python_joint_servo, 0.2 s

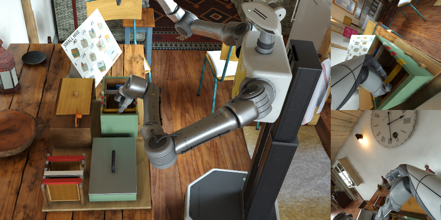R joints 51 49 7 87 -77 77 -142, 605 -223 571, -15 92 -37, 96 23 18, 104, tips 9 -10 133, 25 112 135, 7 113 135, -11 113 131. L joints 62 43 -67 116 50 -62 -3, 630 29 161, 39 18 -90, -15 98 13, 6, tips 16 -35 134, 17 -66 135, 7 -49 68, -12 -47 60. Torso joints 716. Base. Camera 381 1365 1379, 2 -75 -67, -99 -9 6
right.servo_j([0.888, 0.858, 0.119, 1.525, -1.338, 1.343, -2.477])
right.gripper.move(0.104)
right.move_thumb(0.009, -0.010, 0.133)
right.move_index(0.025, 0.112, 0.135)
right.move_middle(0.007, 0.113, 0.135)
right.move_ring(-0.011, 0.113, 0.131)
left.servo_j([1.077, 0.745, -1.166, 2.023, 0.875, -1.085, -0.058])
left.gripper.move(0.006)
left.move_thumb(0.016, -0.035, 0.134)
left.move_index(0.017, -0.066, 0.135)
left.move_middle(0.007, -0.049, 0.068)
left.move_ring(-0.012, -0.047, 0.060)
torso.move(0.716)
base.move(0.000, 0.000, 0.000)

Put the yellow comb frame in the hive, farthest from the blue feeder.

left.servo_j([1.080, 0.747, -1.164, 2.023, 0.880, -1.086, -0.060])
left.move_index(0.017, -0.065, 0.135)
left.move_ring(-0.011, -0.046, 0.060)
